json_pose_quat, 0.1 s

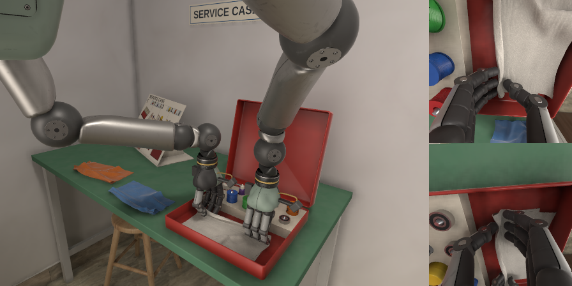R 547 -105 31, -1 -1 -100, -99 -15 2, 10, tips 0 -14 144, 23 13 146, 0 13 147, -23 13 147. L 518 78 32, 1 0 -100, -99 -13 -1, 8, tips 0 14 144, 23 -12 147, 0 -12 146, -23 -12 146. Base. Camera 22 -434 481, 68 66 -31, 71 -71 2
{"right": {"position": [0.547, -0.105, 0.031], "rotation": [0.007, 0.757, -0.654, -0.004], "gripper": 0.010, "thumb": [0.000, -0.014, 0.144], "index": [0.023, 0.013, 0.146], "middle": [0.000, 0.013, 0.147], "ring": [-0.023, 0.013, 0.147]}, "left": {"position": [0.518, 0.078, 0.032], "rotation": [0.006, -0.753, 0.658, -0.005], "gripper": 0.008, "thumb": [0.000, 0.014, 0.144], "index": [0.023, -0.012, 0.147], "middle": [0.000, -0.012, 0.146], "ring": [-0.023, -0.012, 0.146]}, "base": [0.000, 0.000, 0.000]}

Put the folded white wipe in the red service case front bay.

{"right": {"position": [0.545, -0.105, 0.034], "rotation": [0.007, 0.757, -0.653, -0.004], "gripper": 0.024, "thumb": [0.000, -0.022, 0.145], "index": [0.023, 0.020, 0.146], "middle": [0.000, 0.020, 0.146], "ring": [-0.023, 0.019, 0.146]}, "left": {"position": [0.517, 0.078, 0.034], "gripper": 0.024, "thumb": [0.000, 0.022, 0.144], "index": [0.023, -0.020, 0.146], "middle": [0.000, -0.020, 0.146], "ring": [-0.023, -0.020, 0.146]}}
